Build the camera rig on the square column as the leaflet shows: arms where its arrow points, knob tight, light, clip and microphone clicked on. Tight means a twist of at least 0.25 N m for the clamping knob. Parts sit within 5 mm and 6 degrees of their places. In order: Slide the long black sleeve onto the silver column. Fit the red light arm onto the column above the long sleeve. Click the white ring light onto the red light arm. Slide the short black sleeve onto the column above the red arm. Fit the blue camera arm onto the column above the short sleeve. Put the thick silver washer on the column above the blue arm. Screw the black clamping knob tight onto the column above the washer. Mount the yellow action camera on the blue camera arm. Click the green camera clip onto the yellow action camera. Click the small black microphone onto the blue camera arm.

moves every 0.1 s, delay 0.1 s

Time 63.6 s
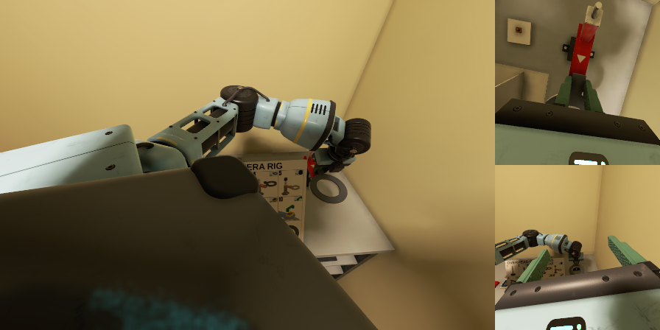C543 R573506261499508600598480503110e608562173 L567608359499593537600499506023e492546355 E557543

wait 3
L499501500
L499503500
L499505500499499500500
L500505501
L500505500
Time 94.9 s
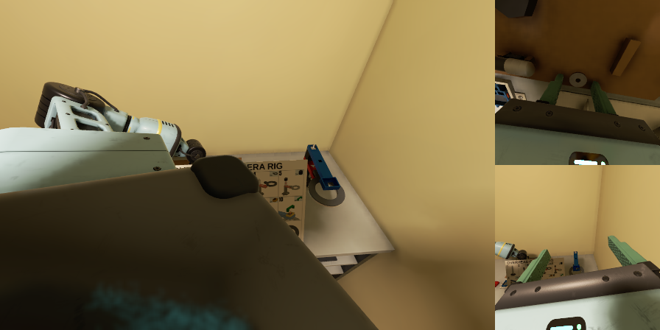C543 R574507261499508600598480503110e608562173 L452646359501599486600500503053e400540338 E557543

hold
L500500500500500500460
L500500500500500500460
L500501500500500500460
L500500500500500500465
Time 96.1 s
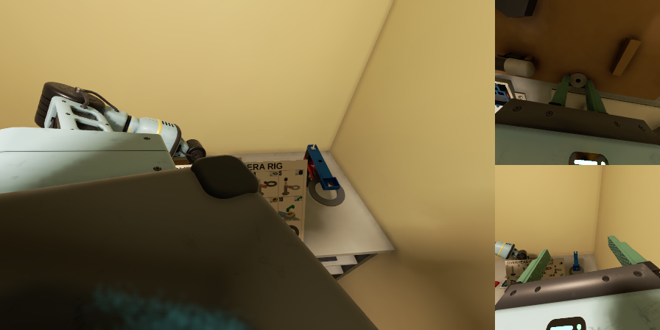C543 R574507261499508600598481503110e608562173 L452644359501599486600500503030e400540337 E557543

L519464503501498500500
L534465507501496500500
L548470510501495500500
L555473511501495500500
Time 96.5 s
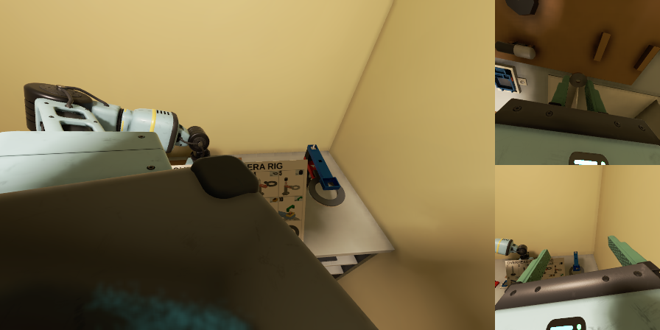C543 R574506261499508600598480503110e608562173 L460630361502599487600499506030e398539336 E557543

L555473511501495500500
L554473510501495500500
L554473510501494500500
L554474511501494500500
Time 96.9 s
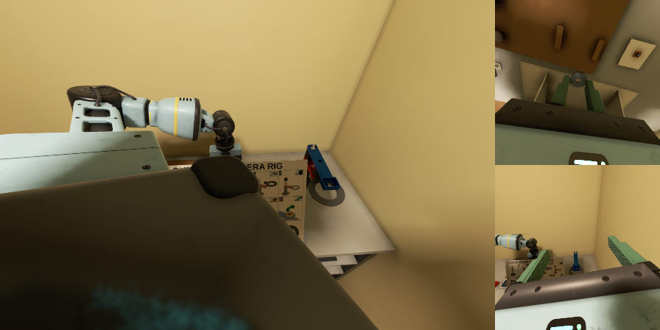C543 R574507261499508600598480503110e608562173 L486617365502599489599499515030e415544350 E557543

L555474511501495500500
L554474511501495500500
L554473510502494500500e548500517
L554473510502494499500
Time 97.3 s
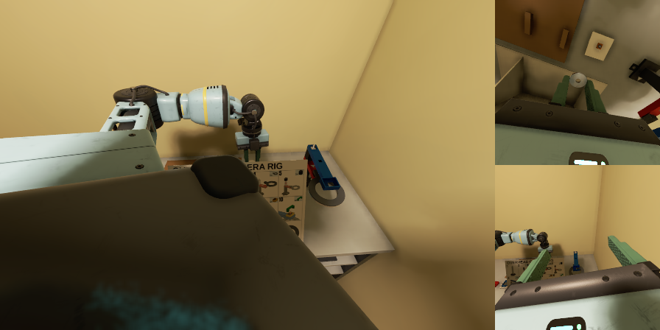C543 R574507261499508600598480503110e608562173 L507607370503599490597499522030e430547357 E557543

L555473511502495499500
L556477511501495500500
L557480511501494500500
L558486511501494500500
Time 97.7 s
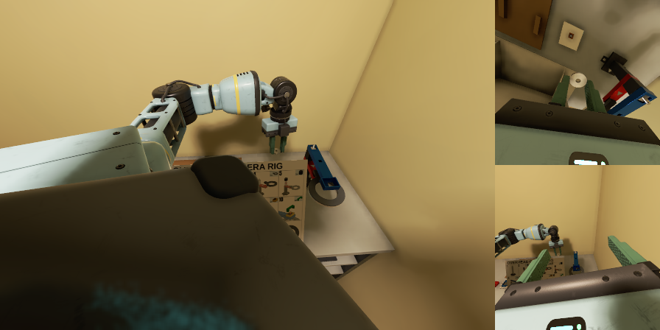C543 R574507261499508600598480503110e608562173 L531595374504600492595498530030e453546362 E557543

L559491512502494499500e559493494
L556496511502494499500
L551498510502495499500
L535504507502497499500
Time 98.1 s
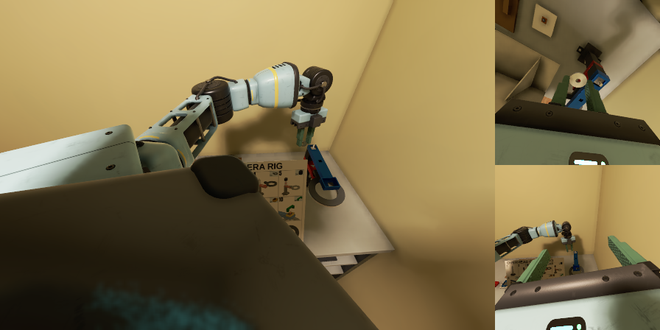C543 R574507261499508600598480503110e608562173 L556591379505600494592498539030e479544359 E557543

L518508505
L506507504
L501503502
hold
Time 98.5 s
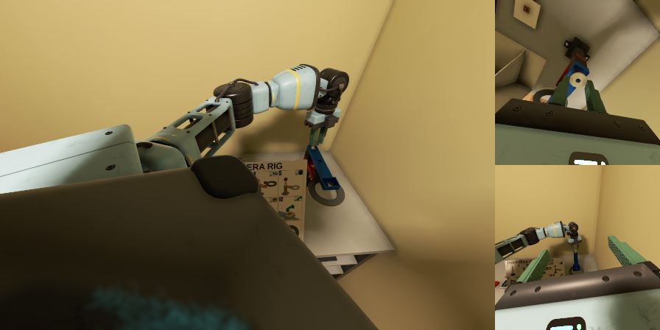C543 R574507261499508600598480503110e608562173 L566592381506600495591497541030e490544356 E557543

hold
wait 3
L500501500
L500503500
L500505500
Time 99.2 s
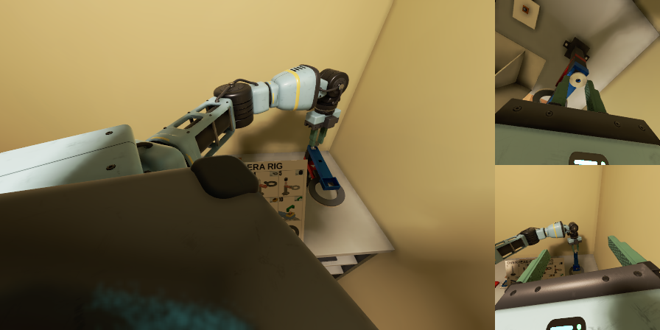C543 R574507261499508600598480503110e608562173 L566593381506600495591496541030e490544356 E557543

L499506500
L500506500
L500507500
L500505500
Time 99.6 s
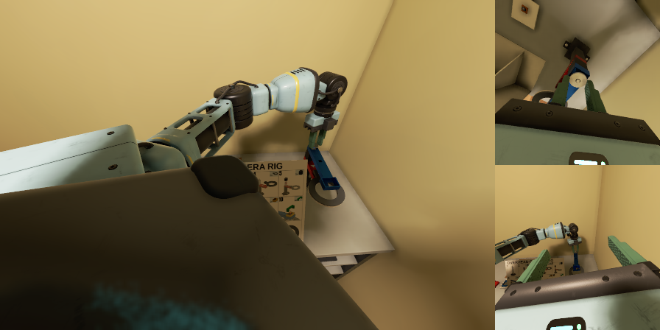C543 R574507261499508600598481503110e608562173 L566596381506600495591496541030e490546356 E557543

L500505500500499500500
hold
L500502500
L500501500500500500516
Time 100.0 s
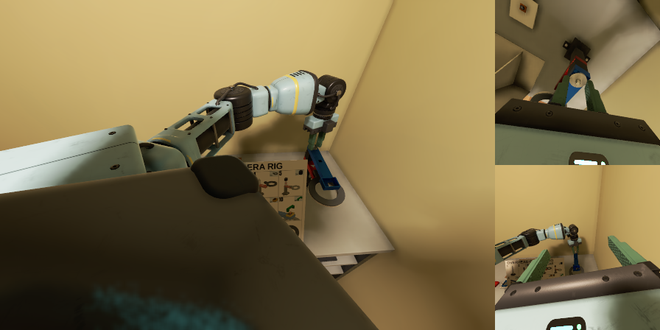C543 R574507261499508600598480503110e608562173 L566597381506600495591496542030e490546356 E557543

hold
hold
hold
hold
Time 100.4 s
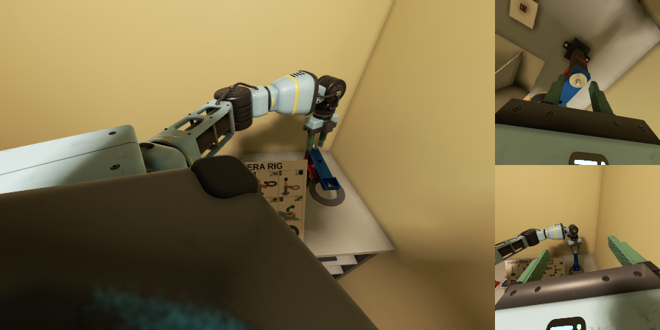C543 R574507261499508600598481503110e608562173 L566597381506600495591496542046e490546356 E557543

hold
L500492500502500498500
L498484500504500496514
L486480501505498495500
L472484501505496495500
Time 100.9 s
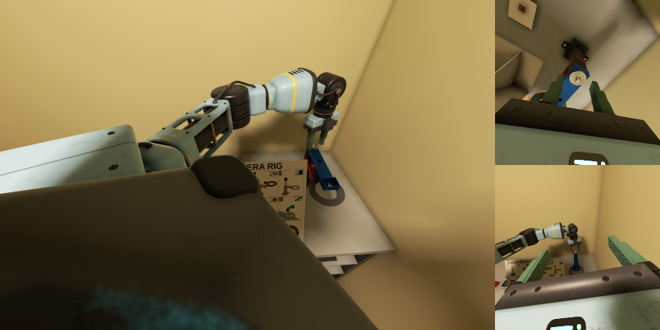C543 R574507261499508600598481503110e608562173 L565594381509600498590493542056e487545357 E557543

L457498501503494497500
L447511501500492500500
L442518501498491502500
L441518500498491502500
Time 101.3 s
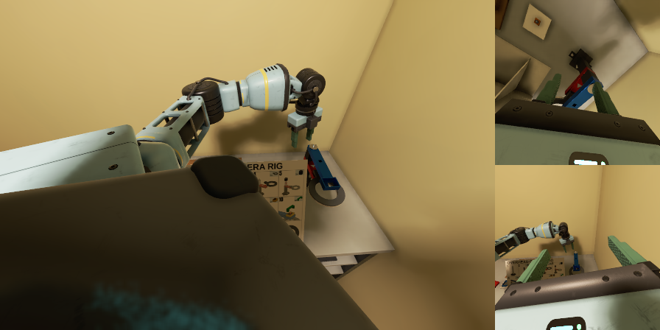C543 R574507261499508600598480503110e608562173 L549592381513599504586487549060e466545362 E557543

L441518500498491502500
L441517500498491502500
L442517501498491502500
L443517501498491502500
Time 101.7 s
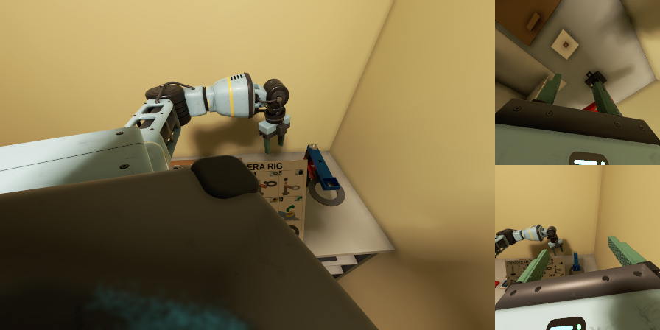C543 R574507261499508600598480503110e608562173 L523600381510599503579490561060e442547360 E557543

L442517500498491502500
L442517500499491501500
L441518501499491502500
L443517501499492502500e461494478
